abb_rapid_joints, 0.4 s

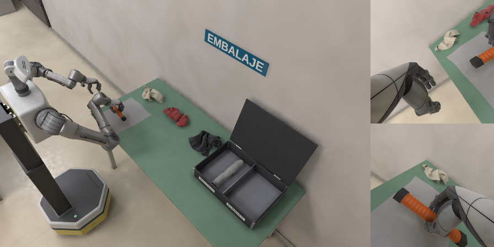R joints 37 20 -61 111 6 -97 75, 566 -6 89, 0 0 -100, 100 -4 0, 26, tips 15 29 134, 25 71 135, 7 71 135, -11 71 131. L joints 31 62 -56 132 22 -77 75, 542 251 134, -1 0 -100, -100 0 1, 42, tips 14 -22 134, 25 -80 135, 6 -80 136, -12 -80 132. Torso joints 793. Base. Camera -89 -1423 1603, 47 47 -75, 73 -69 2
T_ROB_R: MoveAbsJ [36.7,19.8,-61.2,110.6,6.0,-96.8,74.9], vmax, fine, tool0;
T_ROB_R: g_MoveTo 25.9;
T_ROB_R: Set_thumb [15.0,28.9,134.0];
T_ROB_R: Set_index [24.7,71.0,135.0];
T_ROB_R: Set_middle [6.8,71.1,134.8];
T_ROB_R: Set_ring [-10.9,70.8,131.1];
T_ROB_L: MoveAbsJ [30.6,62.0,-55.5,132.3,22.5,-77.2,74.7], vmax, fine, tool0;
T_ROB_L: g_MoveTo 41.6;
T_ROB_L: Set_thumb [13.8,-21.8,134.3];
T_ROB_L: Set_index [24.6,-79.5,135.2];
T_ROB_L: Set_middle [6.5,-79.8,135.7];
T_ROB_L: Set_ring [-11.6,-80.1,131.6];
Set_torso [792.6];
Set_base [0.0,0.0,0.0];

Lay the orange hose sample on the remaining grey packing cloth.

T_ROB_R: MoveAbsJ [36.9,19.0,-61.4,109.6,5.6,-96.3,75.1], vmax, fine, tool0;
T_ROB_R: g_MoveTo 10.9;
T_ROB_R: Set_thumb [13.0,48.9,128.0];
T_ROB_R: Set_index [24.2,60.3,132.0];
T_ROB_R: Set_middle [6.6,65.4,133.0];
T_ROB_R: Set_ring [-10.6,65.9,129.4];
T_ROB_L: MoveAbsJ [30.4,61.8,-55.7,132.3,22.2,-77.2,74.8], vmax, fine, tool0;
T_ROB_L: g_MoveTo 41.9;
T_ROB_L: Set_thumb [13.7,-21.5,134.3];
T_ROB_L: Set_index [24.6,-80.1,135.8];
T_ROB_L: Set_middle [6.5,-80.0,135.7];
T_ROB_L: Set_ring [-11.7,-79.9,131.5];
Set_base [0.0,-0.1,0.0];
